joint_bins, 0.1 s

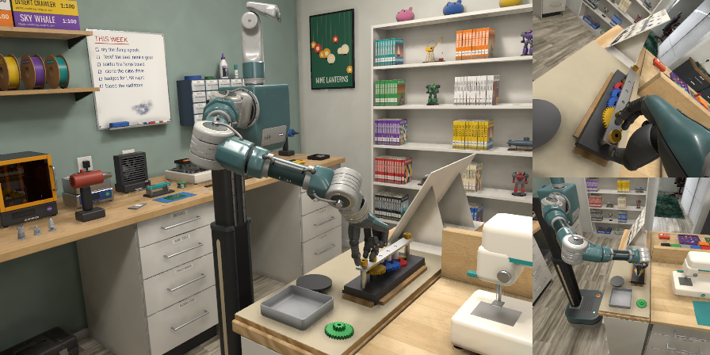R joints 74 56 -93 79 121 -58 -74, 543 -230 125, -2 0 -100, 14 99 -1, 32, tips 15 23 124, 24 70 125, 6 70 125, -10 40 66, -21 39 59. Torso joints 839. Base. Camera 990 -1192 550, -60 78 -20, 80 60 -5

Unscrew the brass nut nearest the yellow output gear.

136 134 114 142 112 151 169 86 128 128 128 128 128 128 128 128 128 128 128 128 128 128 128 128 128 128 128
